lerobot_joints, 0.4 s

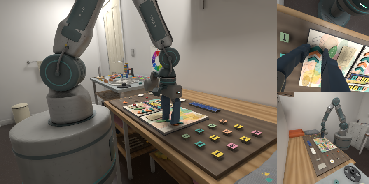R joints 6 24 134 11 25 -34, 403 -19 56, -3 8 -100, -30 95 9, 39. Torso joints 136. Camera 186 -606 319, 17 96 -23, 98 -19 -7
{"j1.pos": 6.1, "j2.pos": 24.0, "j3.pos": 133.8, "j4.pos": 11.3, "j5.pos": 24.6, "j6.pos": -34.0, "grip.pos": 43, "t1.pos": 135.6}

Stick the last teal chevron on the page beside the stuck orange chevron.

{"j1.pos": 5.9, "j2.pos": 25.8, "j3.pos": 134.0, "j4.pos": 12.2, "j5.pos": 22.7, "j6.pos": -34.8, "grip.pos": 38, "t1.pos": 135.5}
